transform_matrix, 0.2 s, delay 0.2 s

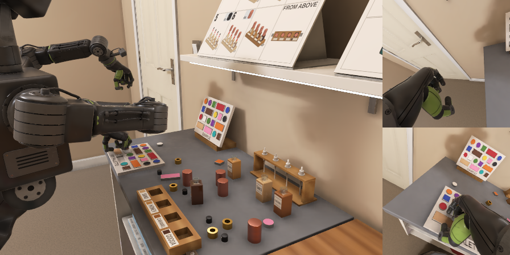R 339 187 15, 2 21 -98, 98 -21 -3, 14, tips 18 26 107, 17 68 108, 6 43 70, -10 40 61, -21 39 55. L 480 378 211, 0 0 -100, -91 -42 0, 17, tips 17 -24 106, 17 -70 107, 6 -43 74, -10 -40 66, -21 -39 60. Base. Camera -54 -845 448, 56 77 -31, 80 -60 -4
right matrix: 0.214 0.977 0.018 0.339 0.955 -0.213 0.207 0.187 0.206 -0.027 -0.978 0.015; gripper: 0.014; thumb: 0.018 0.026 0.107; index: 0.017 0.068 0.108; middle: 0.006 0.043 0.070; ring: -0.010 0.040 0.061; little: -0.021 0.039 0.055
left matrix: 0.422 -0.906 0.002 0.480 -0.906 -0.422 -0.003 0.378 0.004 -0.001 -1.000 0.211; gripper: 0.017; thumb: 0.017 -0.024 0.106; index: 0.017 -0.070 0.107; middle: 0.006 -0.043 0.074; ring: -0.010 -0.040 0.066; little: -0.021 -0.039 0.060
base: 0.000 0.000 0.000

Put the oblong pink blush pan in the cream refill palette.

right matrix: 0.056 0.998 -0.011 0.345 0.981 -0.053 0.184 0.156 0.183 -0.021 -0.983 0.033; gripper: 0.018; thumb: 0.017 0.024 0.106; index: 0.017 0.071 0.107; middle: 0.006 0.044 0.073; ring: -0.010 0.040 0.063; little: -0.021 0.039 0.060
left matrix: 0.422 -0.907 0.003 0.480 -0.907 -0.422 -0.002 0.378 0.003 -0.002 -1.000 0.211; gripper: 0.018; thumb: 0.017 -0.024 0.107; middle: 0.006 -0.044 0.074
